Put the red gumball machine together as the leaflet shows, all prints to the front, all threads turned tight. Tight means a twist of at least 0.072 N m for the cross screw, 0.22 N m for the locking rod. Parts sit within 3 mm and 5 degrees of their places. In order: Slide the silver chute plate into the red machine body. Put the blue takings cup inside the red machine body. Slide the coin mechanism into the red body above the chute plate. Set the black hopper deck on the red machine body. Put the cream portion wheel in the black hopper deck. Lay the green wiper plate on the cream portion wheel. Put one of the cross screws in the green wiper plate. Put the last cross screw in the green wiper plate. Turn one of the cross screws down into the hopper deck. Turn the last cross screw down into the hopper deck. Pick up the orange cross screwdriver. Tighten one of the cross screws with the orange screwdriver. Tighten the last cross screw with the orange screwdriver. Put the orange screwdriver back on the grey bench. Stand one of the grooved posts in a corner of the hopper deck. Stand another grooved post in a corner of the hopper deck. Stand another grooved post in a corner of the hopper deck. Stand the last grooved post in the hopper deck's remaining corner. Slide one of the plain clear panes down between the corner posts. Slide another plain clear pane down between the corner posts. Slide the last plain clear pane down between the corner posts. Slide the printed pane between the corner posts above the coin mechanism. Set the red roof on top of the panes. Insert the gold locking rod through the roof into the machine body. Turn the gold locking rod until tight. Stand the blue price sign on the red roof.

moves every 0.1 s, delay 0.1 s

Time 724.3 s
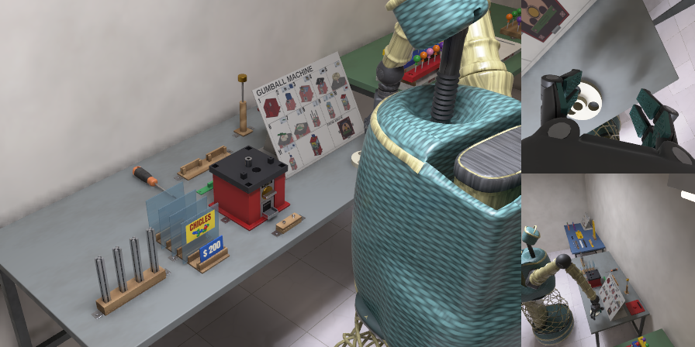C533 R597781729500600500600500492090e620615682

R483496483500464500500
R483496483500465500500
R483496484499465500500
R484496485499467500500
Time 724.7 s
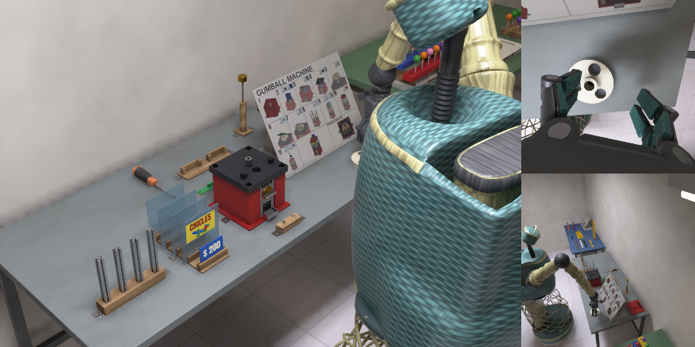C533 R590779722500600501589500545090e622613681

R486496486500472501500e510499500
R489497490500479501500e508500501
R494498494500487500500e505501501
R497499496500494500500
